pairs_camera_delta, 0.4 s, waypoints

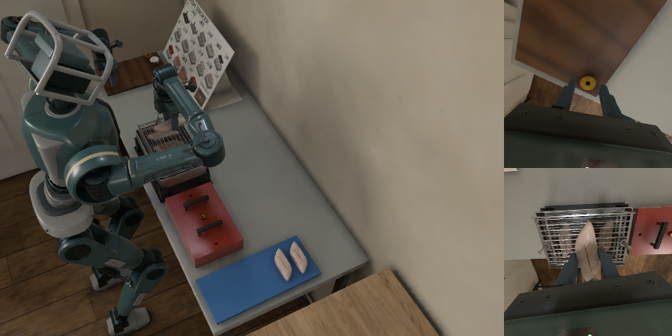R -272 -152 1771, -3 63 77, 61 63 -49, 38. L -583 -360 2162, -4 62 78, 68 59 -44, 44. Base. Camera 2319, 3 -63 -78

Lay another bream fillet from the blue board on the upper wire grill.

R: position x=-41 y=-19 z=+63 rotation rx=-0.1 ry=+6.2 rz=+7.9 grip=-1 | L: position x=+0 y=+1 z=+1 rotation rx=+0.0 ry=+0.0 rz=+0.0 | base forward=+0 left=+0 turn_left=+0.0
